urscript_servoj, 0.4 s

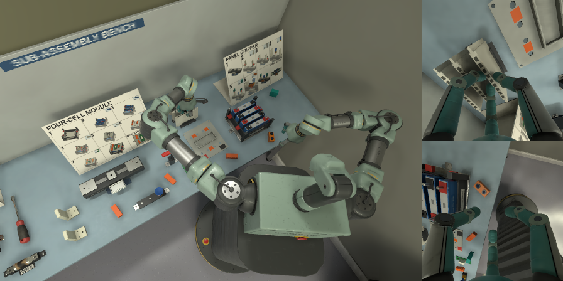R joints 94 33 -100 132 -134 97 53, 396 -102 171, 18 6 -98, -93 -30 -19, 52, tips 0 -34 147, 29 17 146, -29 17 146. L joints 89 55 -107 84 -114 86 -141, 526 402 94, 0 1 -100, -82 -58 0, 16, tips 0 9 148, 14 -12 148, -14 -13 148. Torso joints 453. Base. Camera -121 347 1218, 41 -7 -91, 6 -99 10
servoj([1.6377, 0.5825, -1.7431, 2.3117, -2.3314, 1.6902, 0.9330]) # right
rq_move(162) # right
set_thumb([0.000, -0.034, 0.147]) # right
set_index([0.029, 0.017, 0.146]) # right
set_middle([-0.029, 0.017, 0.146]) # right
servoj([1.5546, 0.9581, -1.8622, 1.4579, -1.9937, 1.5062, -2.4642]) # left
rq_move(227) # left
set_thumb([0.000, 0.009, 0.148]) # left
set_index([0.014, -0.012, 0.148]) # left
set_middle([-0.014, -0.013, 0.148]) # left
set_torso([0.453])
set_base([0.000, 0.000, 0.0000])

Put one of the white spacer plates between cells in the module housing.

set_thumb([0.000, -0.034, 0.146]) # right
servoj([1.5839, 0.9642, -1.8647, 1.4710, -1.9947, 1.5350, -2.4721]) # left
rq_move(255) # left
set_thumb([0.000, -0.013, 0.134]) # left
set_index([0.006, 0.004, 0.141]) # left
set_middle([-0.007, 0.005, 0.141]) # left
